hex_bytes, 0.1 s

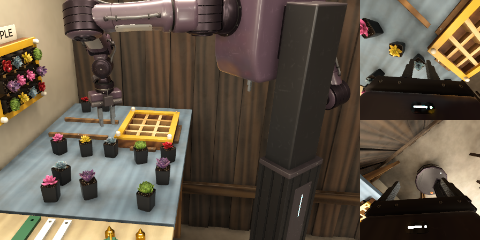R 371 439 1356, 0 100 0, 84 0 -55, 110. L -259 489 1104, 0 100 0, 88 0 48, 31. Base. Camera 1411, 1 40 92, 100 -2 0

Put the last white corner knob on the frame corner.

8048018018008008000007AA7C5821800800800B7D800800800
